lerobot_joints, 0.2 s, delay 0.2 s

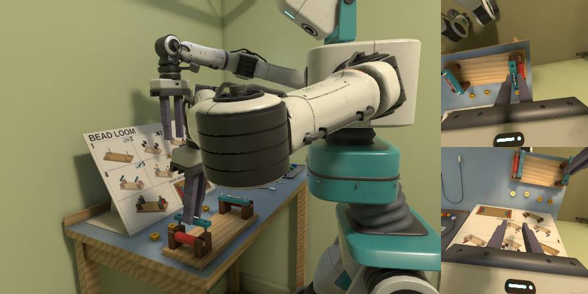R joints 108 8 -93 62 -74 98 -108, 530 -30 240, 0 0 -100, 30 96 0, 43. L joints 73 60 -74 131 75 -89 52, 391 211 92, 20 -6 -98, 30 95 0, 17. Torso joints 336. Base. Camera 165 774 358, 26 -95 -18, -97 -26 -4
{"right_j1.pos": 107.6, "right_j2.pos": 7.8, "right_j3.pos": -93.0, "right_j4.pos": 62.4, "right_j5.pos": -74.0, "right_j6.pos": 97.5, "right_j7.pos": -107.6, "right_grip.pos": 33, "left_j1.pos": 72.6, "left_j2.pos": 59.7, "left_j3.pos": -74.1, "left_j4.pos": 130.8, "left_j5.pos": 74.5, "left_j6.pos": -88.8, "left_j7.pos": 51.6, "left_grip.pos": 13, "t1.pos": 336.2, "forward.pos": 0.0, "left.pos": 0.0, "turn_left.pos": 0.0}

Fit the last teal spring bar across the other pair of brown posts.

{"right_j1.pos": 107.6, "right_j2.pos": 7.8, "right_j3.pos": -93.0, "right_j4.pos": 62.4, "right_j5.pos": -74.0, "right_j6.pos": 97.5, "right_j7.pos": -107.6, "right_grip.pos": 33, "left_j1.pos": 71.4, "left_j2.pos": 59.8, "left_j3.pos": -74.7, "left_j4.pos": 130.6, "left_j5.pos": 73.0, "left_j6.pos": -87.8, "left_j7.pos": 51.6, "left_grip.pos": 0, "t1.pos": 336.2, "forward.pos": -0.1, "left.pos": 0.0, "turn_left.pos": 0.0}
